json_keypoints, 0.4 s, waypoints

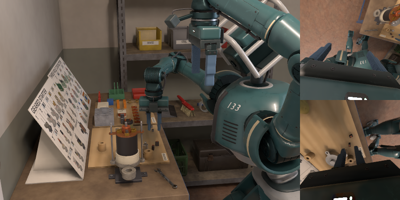R 320 -240 101, 0 0 -100, -98 20 0, 27. L 262 188 417, 0 0 -100, 0 -100 0, 110. Base. Camera 502 987 625, -13 -94 -32, -99 14 -1
{"right": {"points": [320.4, -239.7, 220.9, 343.2, -244.7, 100.9, 297.2, -235.1, 101.0]}, "left": {"points": [262.3, 188.6, 536.7, 262.5, 123.0, 417.0, 262.5, 253.0, 416.4]}, "base": [0.0, 0.0, 0.000]}

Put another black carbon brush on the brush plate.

{"right": {"points": [325.5, -232.1, 149.8, 348.2, -240.5, 30.0, 303.8, -225.1, 29.7]}, "left": {"points": [262.8, 187.8, 537.1, 262.9, 122.2, 417.4, 262.9, 252.2, 416.8]}, "base": [-0.2, -0.1, 0.000]}
